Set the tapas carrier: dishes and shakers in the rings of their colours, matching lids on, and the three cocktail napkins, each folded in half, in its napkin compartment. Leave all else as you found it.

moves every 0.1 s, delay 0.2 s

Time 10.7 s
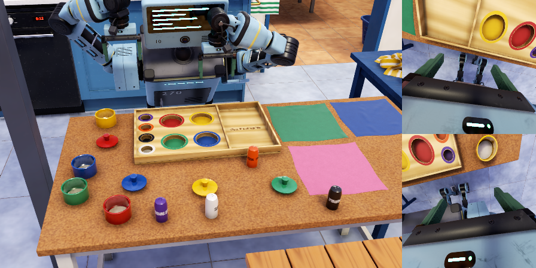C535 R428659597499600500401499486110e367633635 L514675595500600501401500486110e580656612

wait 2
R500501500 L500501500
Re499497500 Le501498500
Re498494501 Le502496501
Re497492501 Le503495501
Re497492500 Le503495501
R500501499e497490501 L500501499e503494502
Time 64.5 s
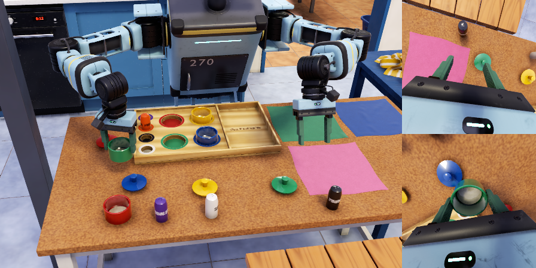C535 R439691502500600500402500517074e388637559 L582677488506591458401500486069e628633570

R533500530500492500500
R533501530501492500500
R533500529501492499500
R533500529500492499500
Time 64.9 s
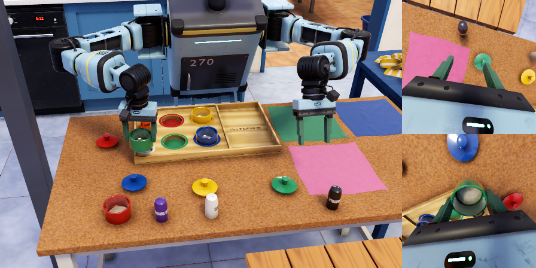C535 R455691517500600500400500503074e390637557 L582677488506591458401500486069e628633570

R532501530500492500500
R532503530500491500500e516499486
R531506528500491500500e518500485
R523512520501494500500e515503488
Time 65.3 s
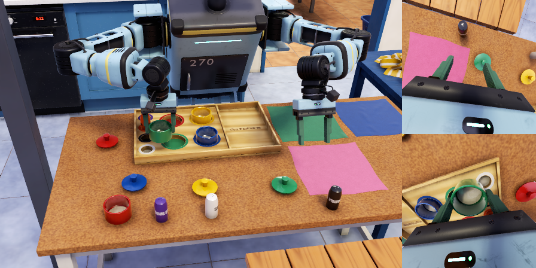C535 R468692528500600500400500492074e395637552 L582677488506591458401500486069e628633570

R513517512
R505515505500499499500
R501511502
hold
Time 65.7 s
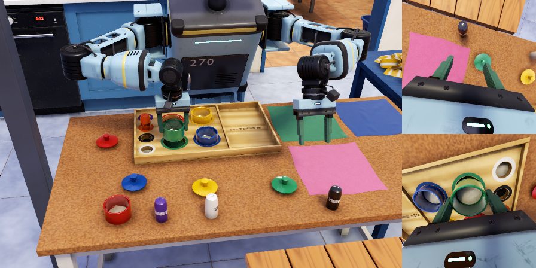C535 R475698535500600500401500486074e400639548 L582677488506591458401500486069e628633570

hold
hold
R500501500
R500502500
R500503500
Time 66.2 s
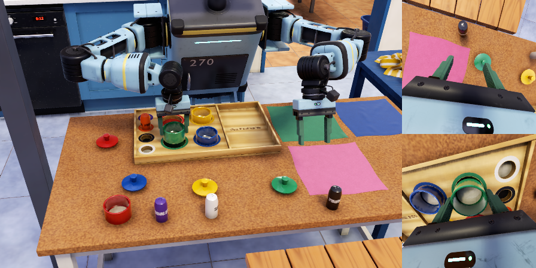C535 R475699535500600500401500486074e400640548 L582677488506591458401500486069e628633570

R500504500
R501504500
R501503500
R500503500
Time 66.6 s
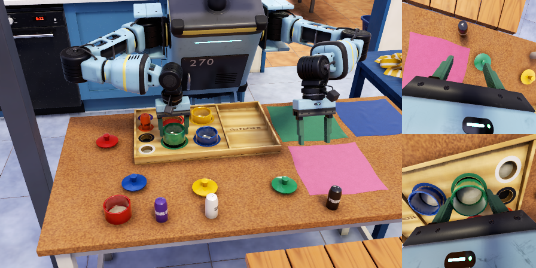C535 R475701535500600500401500486074e400641548 L582677488506591458401500486069e628633570

R500504500
R500504500
R500504500
R500504500
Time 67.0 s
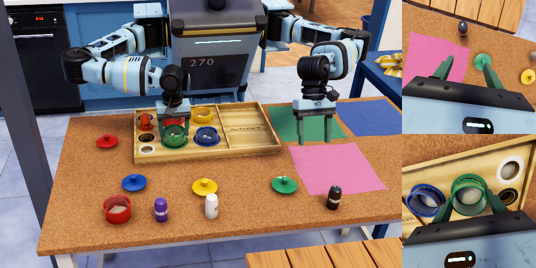C535 R475702535500600500401500486074e400642548 L582677488506591458401500486069e628633570

R500504500
R500504500
R500504500
R500504500
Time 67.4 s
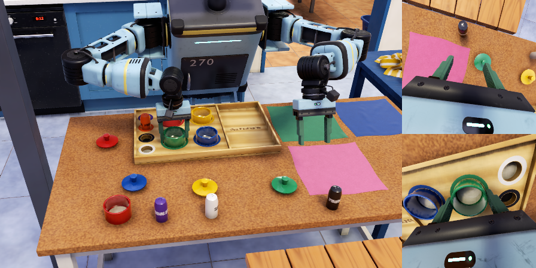C535 R475704535500600500401500486074e400643548 L582677488506591458401500486069e628633570

R500504500
R500504500
R500504501
R500499500
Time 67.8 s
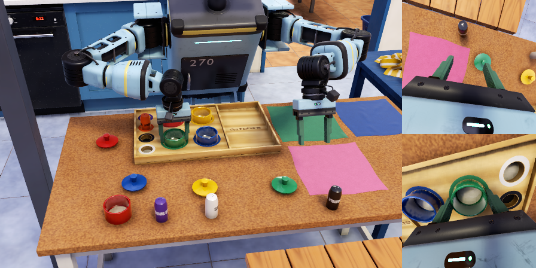C535 R475706535500600500401500486074e400644548 L582677488506591458401500486069e628633570

hold
hold
R500500501
hold
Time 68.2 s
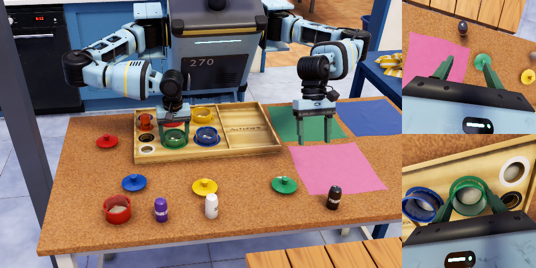C535 R475706534500600500401500486074e400644548 L582677488506591458401500486069e628633570

hold
R500500500500500500516
hold
hold
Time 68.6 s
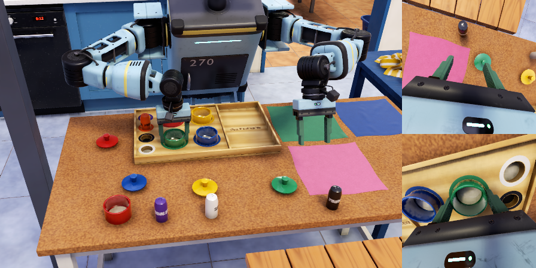C535 R475706535500600500401500486083e400644548 L582677488506591458401500486069e628633570

hold
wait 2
R500496500
R500491500
R500483500
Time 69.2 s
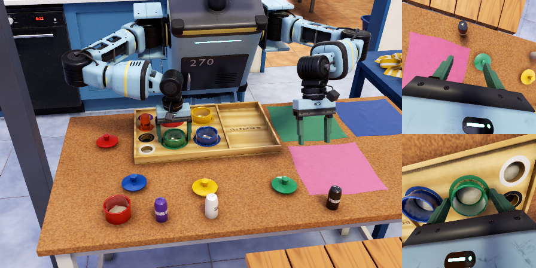C535 R475706535500600500401500486090e400644548 L582677488506591458401500486069e628633570

R500475498
R504468490499500500500
R508467480498500500496
R512477469496499500500
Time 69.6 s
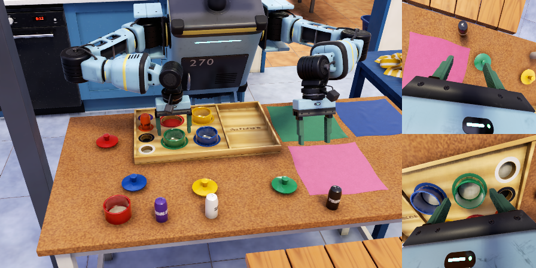C535 R476695533501600499401500486090e401639548 L582677488506591458401500486069e628633570

R516490460494499499494e518491489
R517497456493499499500e521494488
R517499455493499499500
R518500455494499499500
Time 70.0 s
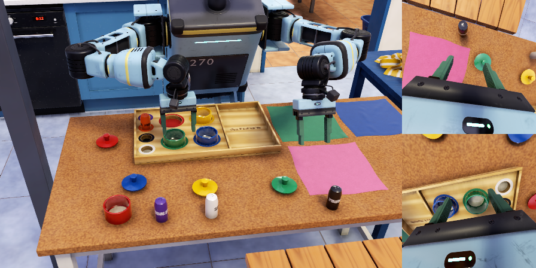C535 R482689516502600492401500485084e408635543 L582677488506591458401500486069e628633570

R518500454493499499495
R518501455493500499500
R518501456493500498497
R518500455493499498500
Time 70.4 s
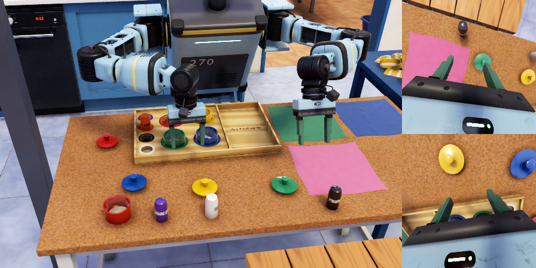C535 R490689494503598482401500484076e419636538 L582677488506591458401500486069e628633570

R517500454493499499500
R517500455493499499500
R518500455492499499495
R518503455492499499500
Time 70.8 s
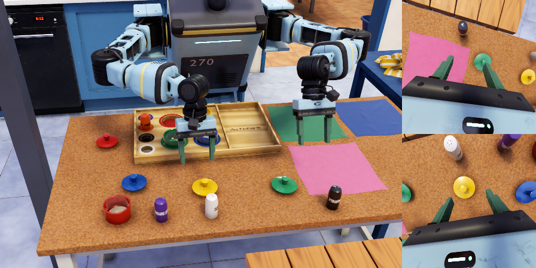C535 R497689477505596474402500483076e431637534 L582677488506591458401500486069e628633570

R517507457493499499495
R514518462495499499500
R510528468496500499497
R506531478
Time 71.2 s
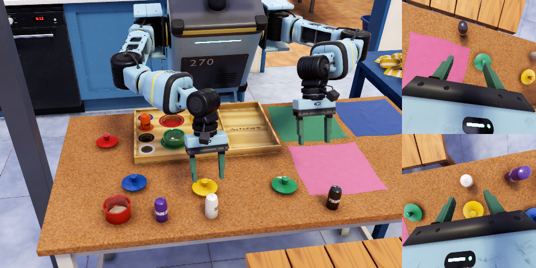C535 R504694457507593465402500481063e446640532 L582677488506591458401500486069e628633570

R503527487
R501520493
R500512496
R500506498
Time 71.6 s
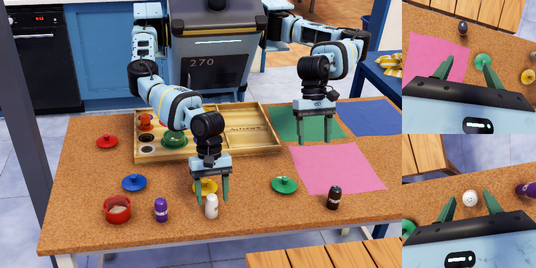C535 R505704452507593464402500482063e455646533 L582677488506591458401500486069e628633570

hold
hold
hold
R500500500500500500495
hold
